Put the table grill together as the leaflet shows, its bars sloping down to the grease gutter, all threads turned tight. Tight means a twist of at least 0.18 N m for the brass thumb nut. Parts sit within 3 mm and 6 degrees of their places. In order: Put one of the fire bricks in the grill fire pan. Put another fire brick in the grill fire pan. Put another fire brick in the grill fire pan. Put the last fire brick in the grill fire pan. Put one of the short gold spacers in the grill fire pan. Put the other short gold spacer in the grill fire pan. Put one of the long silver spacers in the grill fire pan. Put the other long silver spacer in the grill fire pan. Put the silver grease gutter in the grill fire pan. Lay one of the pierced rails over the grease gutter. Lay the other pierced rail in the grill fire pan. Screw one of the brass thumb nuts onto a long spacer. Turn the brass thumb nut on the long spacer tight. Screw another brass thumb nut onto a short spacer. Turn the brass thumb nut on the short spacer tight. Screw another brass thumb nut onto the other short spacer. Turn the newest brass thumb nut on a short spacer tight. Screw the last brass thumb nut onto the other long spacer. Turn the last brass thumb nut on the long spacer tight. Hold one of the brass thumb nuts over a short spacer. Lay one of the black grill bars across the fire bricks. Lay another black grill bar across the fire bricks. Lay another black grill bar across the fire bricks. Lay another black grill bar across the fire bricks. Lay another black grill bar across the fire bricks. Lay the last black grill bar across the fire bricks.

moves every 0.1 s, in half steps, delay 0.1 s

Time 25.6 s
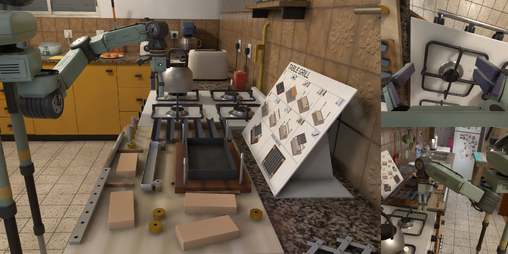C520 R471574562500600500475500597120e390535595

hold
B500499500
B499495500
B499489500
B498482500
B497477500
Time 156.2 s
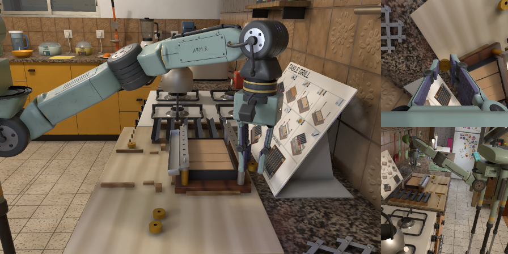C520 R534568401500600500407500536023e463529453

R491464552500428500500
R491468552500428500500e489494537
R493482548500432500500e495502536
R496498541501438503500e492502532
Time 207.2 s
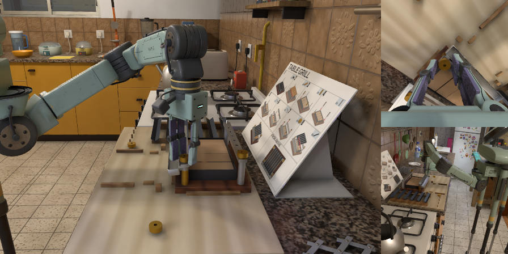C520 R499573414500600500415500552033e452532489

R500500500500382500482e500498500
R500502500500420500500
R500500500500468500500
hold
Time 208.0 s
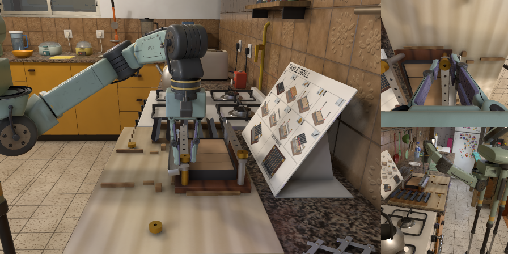C520 R499573414500600500400500500023e452531489

R500500500500596500500
R500500500500622500500e521540500
R500500500500626500500
R500500500500626500500e515530497
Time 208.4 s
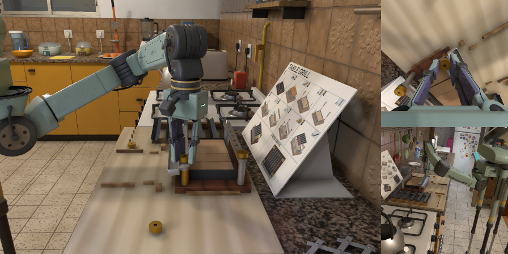C520 R499573414500600500427500569023e456539489

R500500500500628500500e504510500
R499500502500628500500e502504501
R499500502500628500500e497496501
R499500502500626500500e500502500
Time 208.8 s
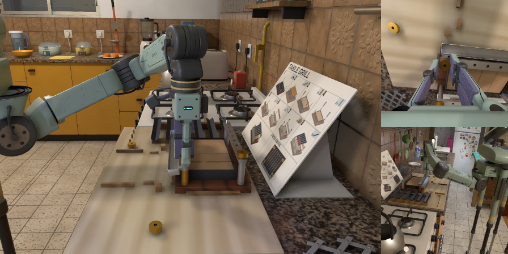C520 R499573414500600500508500600023e457541488

R500500500500628500500e497494501
R502500501500628500500e502506501
R502500501497630501500e499498502
R502500501499630502500e502506501
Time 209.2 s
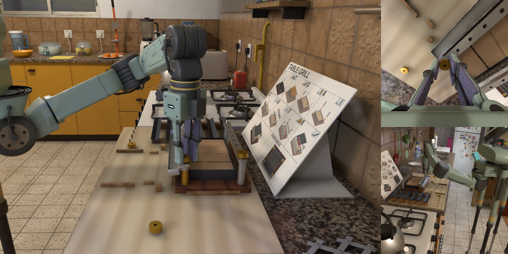C520 R499573414500600500584500555023e457541488

R502500501500626500500e496494503
R502500501498628499500e500502500
R502500501498626499500e496496503
R502500501498628499500e502506501
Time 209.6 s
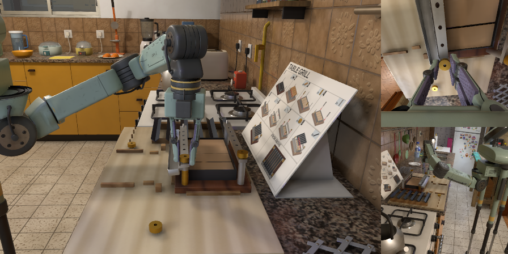C520 R499573414500600500595500469023e457541489

R502500501498628499500e497494501
R500500500498628499500e500502500
R500500500498626499500e500500500
R500500500498628499500e502504501
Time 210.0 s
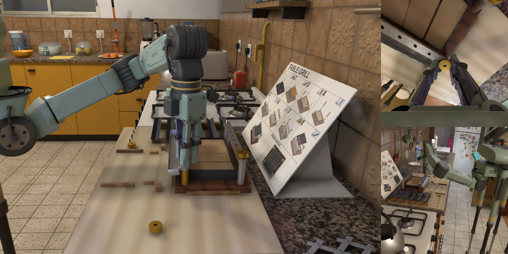C520 R499573414500600500535500406023e457541489

R500500500498628499500e500498500
R500500500498628499500e500500500
R500500500498620499500
R500500500500580500500e507516499
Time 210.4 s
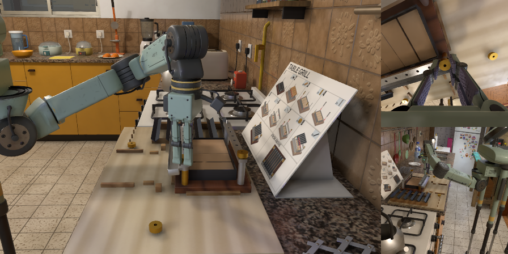C520 R499573414500600500450500413023e457542488

R500500500500524500510
R500500500500454500500e492484503
R500500500500404500500e485470503
R499500502500376500500
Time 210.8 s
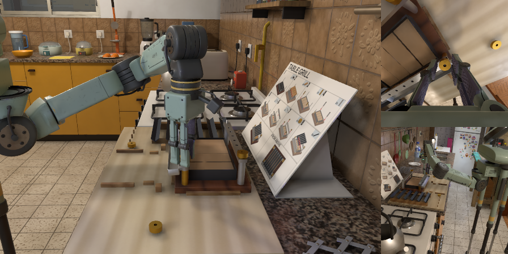C520 R499573414500600500468500405033e456540489

R499498502500374500500e478460502
R500500500500372500500e477456501
R500498500500372500500e485470499
R498500499500372500500
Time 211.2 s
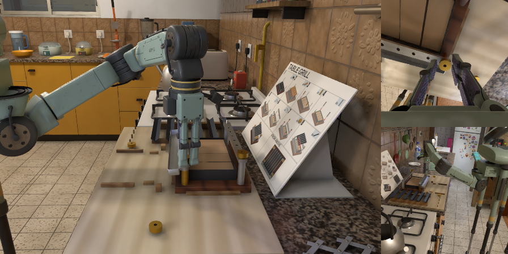C520 R499573414500600500554500416033e452532489

R500500500500374500500e500502500
R500500500500372500500
R500500500500370500500e504508500
R500500500500372500500
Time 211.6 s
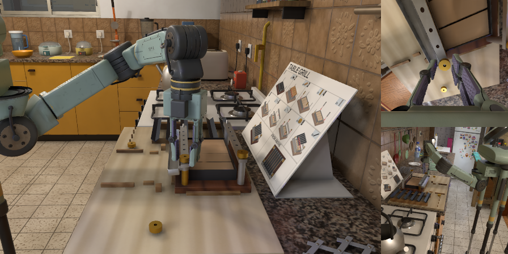C520 R499573414500600500599500488033e452532489

R500500500500370500500e503504499
R500500500500372500500e503502499
R501500498500370500500e503502499
R501500498500372500500e503502499
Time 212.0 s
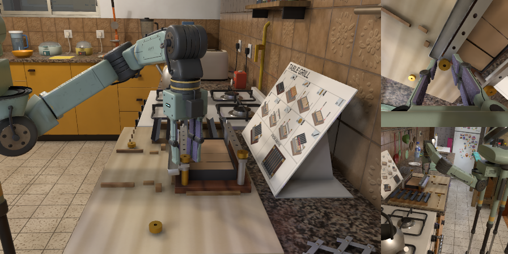C520 R499573414500600500570500572033e452532489

R500500500500374500500
R500500500500372500500e503506499
R500500500500374500500
R500500500499374502500e503504499
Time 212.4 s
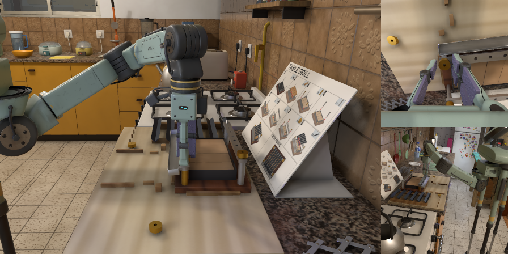C520 R499573414500600500489500599033e452532489

R502498501500370500500e500496500
R500500500500372500500e503502499
R500502500500374500500e502504501
R500502500500374500500e500500500
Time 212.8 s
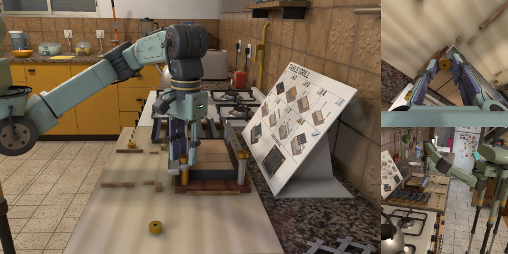C520 R499573414500600500415500552033e452532489

R502500501500382500482
R499498502500424500500
R499500502500468500500
R500500500
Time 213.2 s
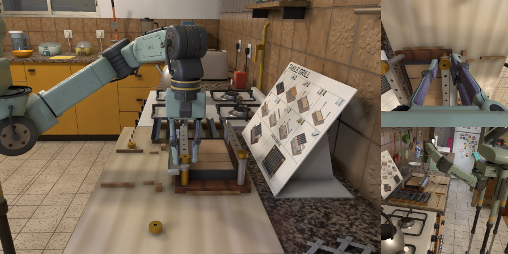C520 R499573414500600500400500498025e451530489

hold
hold
hold
hold
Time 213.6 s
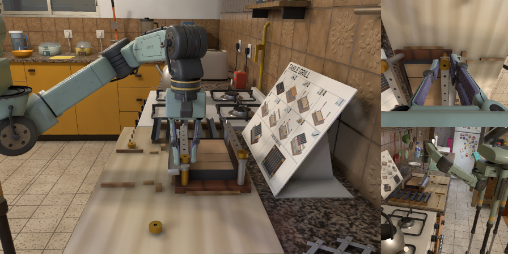C520 R499573414500600500400500498023e451530489

R502500501500510500500
R500500500500550500500
R500500500500596500500e518532500
R500500500500622500500
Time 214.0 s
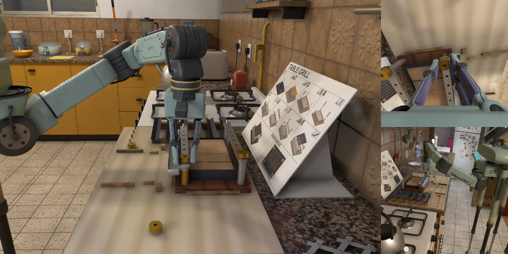C520 R499573414500600500405500531023e453533489

R500500500500618500500e521540500
R500500500500578500500
hold
hold
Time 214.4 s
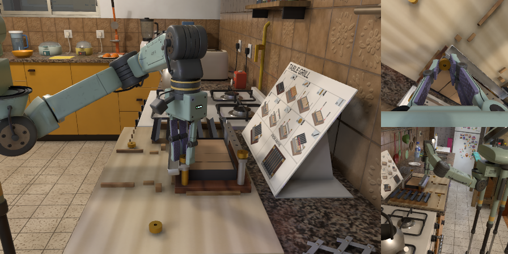C520 R499573414500600500436500577023e456539489

hold
R500500500500550500500e505512498
R500500500500600500500e511520497
R500500500500626500500e504510500
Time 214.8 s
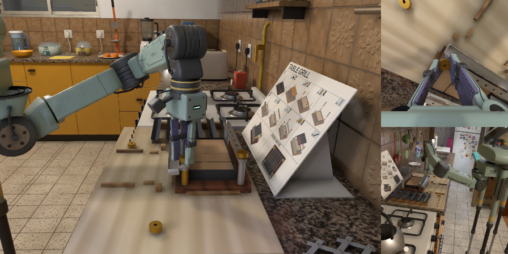C520 R499573414500600500464500593023e457541488

R500500500500628500500e502504501
R500500500499628502500e497494501
R500500500499628502500e497496501
R500500500500626500500e496496503
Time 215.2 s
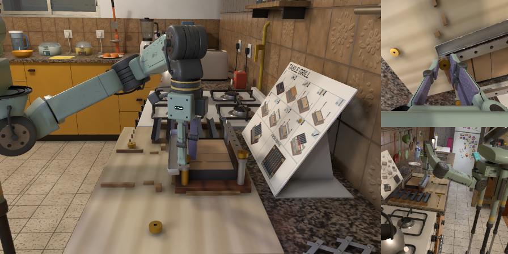C520 R499573414500600500551500586023e457541488

R500500500498628499500e498502504
R500500500498628499500e499500502
R500500500498628499500e504510502
R500500500500628500500e499500502
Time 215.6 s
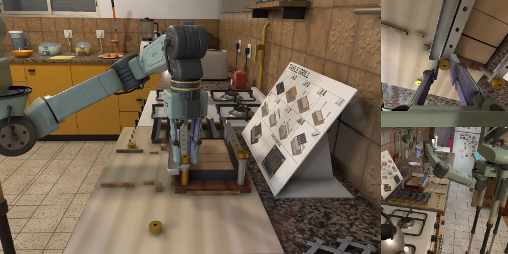C520 R499573414500600500599500514023e457541489

R500500500500630500500e503506499
R500500500500626500500e496496503
R500500500500628500500e500502500
R500500500499628502500e496496503
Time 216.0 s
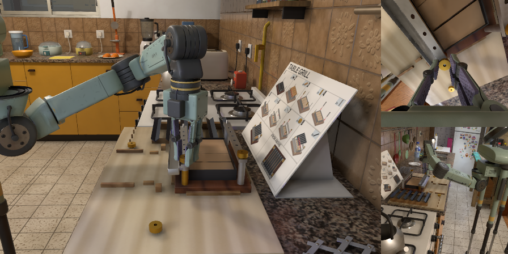C520 R499573414500600500572500431023e457541489

R500500500499628502500e502506501
R500500500498626499500e496494503
R500500500498626499500e502506501
R500500500500630500500e497496501
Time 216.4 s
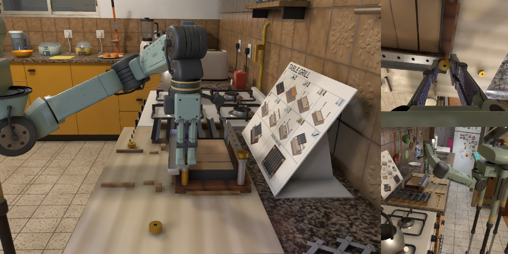C520 R499573414500600500490500400023e457541489

R500500500500618500500e500500500
R500500500500578500500
R500500500500526500510
R499500502500456500500e492486503
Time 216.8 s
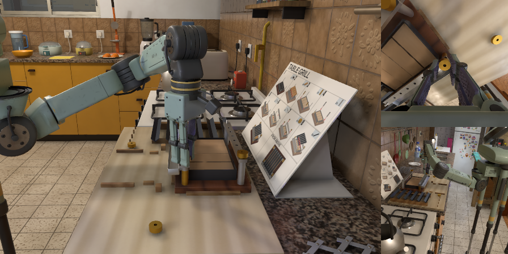C520 R499573414500600500440500420023e457541488

R499500502500404500500e482468504
R500500500500378500500e478458502
R500500500500372500500
R500500500500372500500
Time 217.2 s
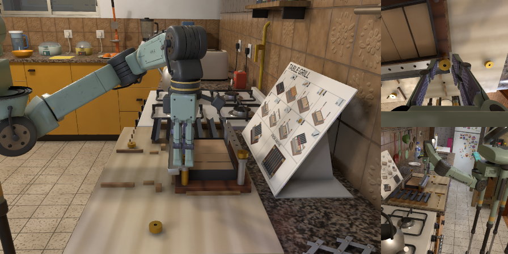C520 R499573414500600500512500401033e453534489

R500500500500374500500e491484500
R500500500500374500500e500500500
R500498500500372500500
R500500500500370500500e500500500
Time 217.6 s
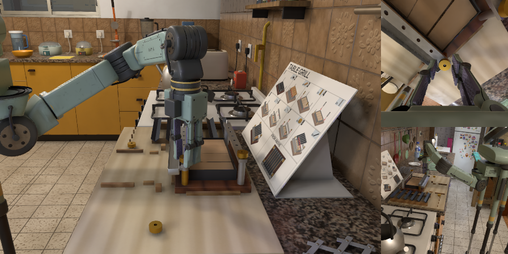C520 R499573414500600500584500446033e452532489

R500498500500370500500
R500502500500374500500e502506501
R500500500500372500500e503502499
R500500500500372500500e504506500
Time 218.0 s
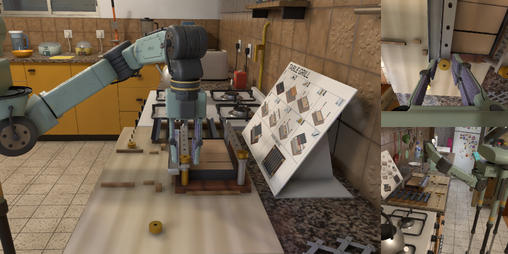C520 R499573414500600500594500533033e452532489

R500498500500372500500e503504499
R500500500500372500500
R501500498499370502500e501498498
R500500500500374500500e501496498
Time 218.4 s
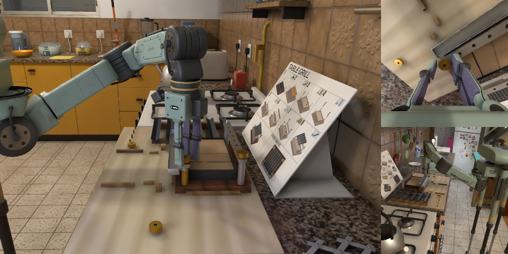C520 R499573414500600500532500595033e452532489

R500502500500372500500e504506500
R500500500502372501500e498500499
R500500500499374502500e503504499
R500500500500374500500e502502501
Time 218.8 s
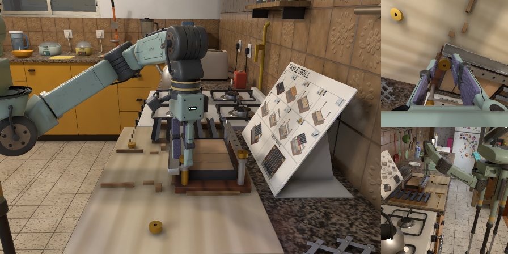C520 R499573414500600500446500584033e452532489

R502500501500372500500e502502501
R502500501500372500500
R500500500500380500482e498496499
R499500502502422501500
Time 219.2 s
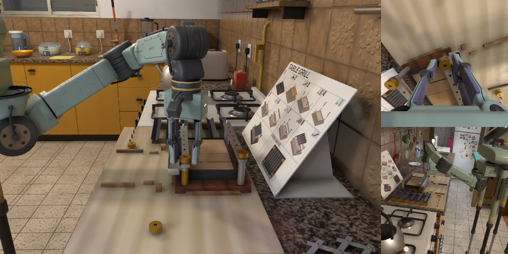C520 R499573414500600500401500511033e452531489

R500500500500470500500
hold
hold
hold
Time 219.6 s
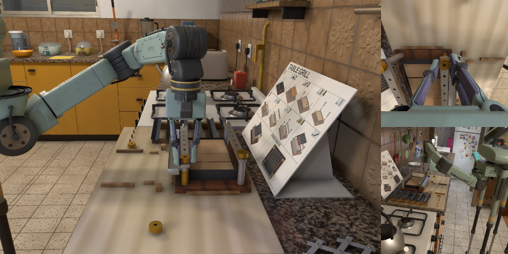C520 R499573414500600500400500498024e452532489

R501500498500508500500
R501500498500550500500
R501500498500596500500
R501500498500622500500e522540498
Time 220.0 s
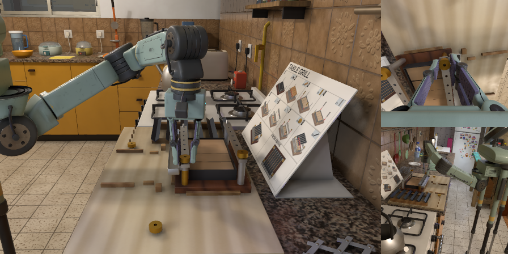C520 R499573414500600500405500530023e454535489

R501500498500630500500
R501500498498630499500e513526498
R500500500497628501500e504510500
R498500499499628502500e504510500
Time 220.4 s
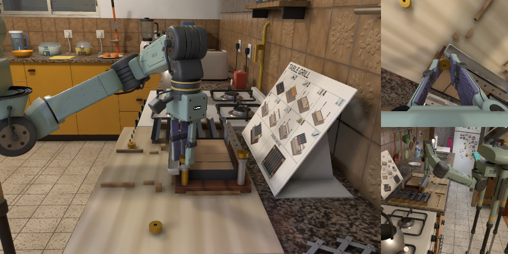C520 R499573414500600500464500593023e456541489

R498500499500628500500e500500500
R498500499498628499500e500500500
R498500499498628499500e496496503
R497500501500630500500e502504501
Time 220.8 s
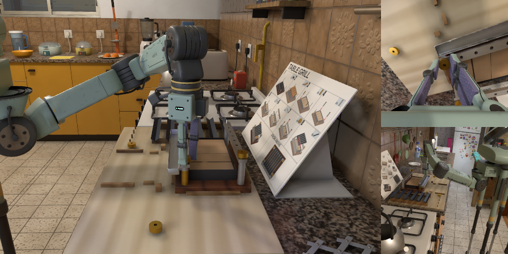C520 R499573414500600500551500586023e457541489

R499500502500628500500e497496501
R499500502499628502500e499502502
R499500502499630502500e496496503
R499500502500628500500e504508502
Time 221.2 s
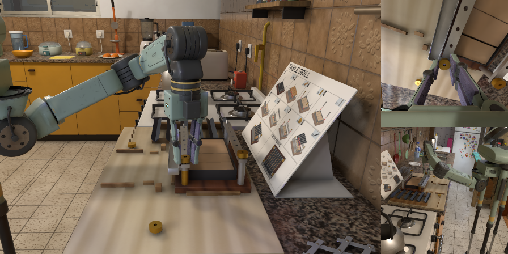C520 R499573414500600500599500512023e456541489

R499500502500622500500e499500502
R499500502500604500500e499500502
R501500503500586500500
R501500503500576500500e499500502
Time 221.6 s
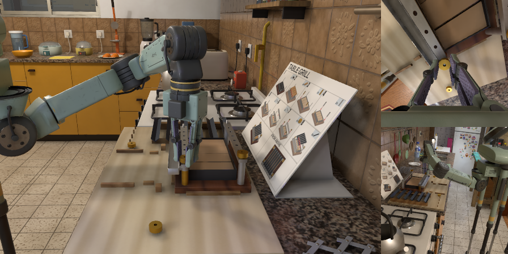C520 R499573414500600500581500442023e457542489

R501500503500572500500e495490502
R501500503500574500500
R501500503500574500500e503506499
R501500503500574500500e495492502
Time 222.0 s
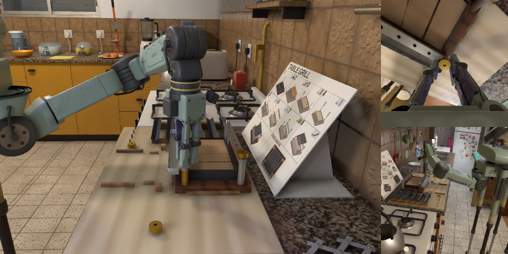C520 R499573414500600500542500409023e457542489

R502500501500572500500e495492502
R502500501500574500500
R502500501500574500500e507514499
R500500500498574499500e496494503
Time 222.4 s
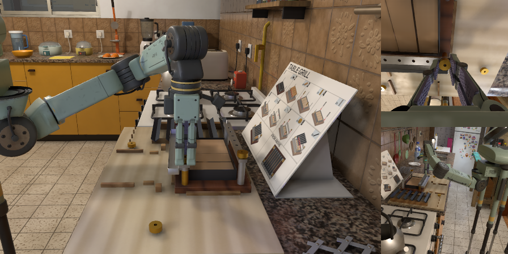C520 R499573414500600500493500400024e457542488

R500500500498574499500e496494503
R499500502500574500500
R499500502500574500500e507516499
R499500502500574500500
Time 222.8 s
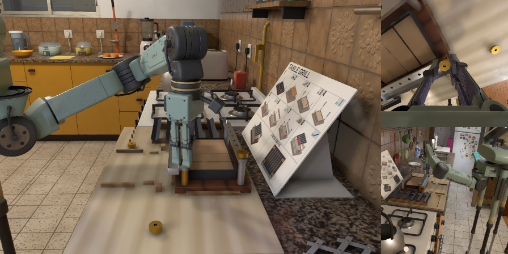C520 R499573414500600500446500416023e457543489

R499500502500570500500
R499500502502546501500
hold
R500500504500506500500
